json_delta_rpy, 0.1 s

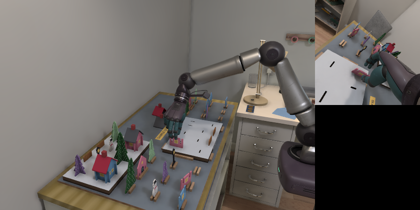R 577 142 91, 3 6 -100, 9 99 6, 30, tips 15 24 124, 24 69 125, 5 69 125, -10 41 61, -22 40 55. Base. Camera 282 1044 631, 36 -85 -39, -92 -39 0

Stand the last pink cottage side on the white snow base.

{"arm": {"position": {"x": -2.5, "y": 3.7, "z": 13.1}, "rotation": {"roll": 0.0, "pitch": 0.0, "yaw": -4.0}, "middle": {"middle_x": 1.0, "middle_y": 0.1, "middle_z": 0.0}, "ring": {"ring_x": 0.1, "ring_y": -0.5, "ring_z": 2.1}, "little": {"little_x": 0.2, "little_y": -0.5, "little_z": 1.1}}}
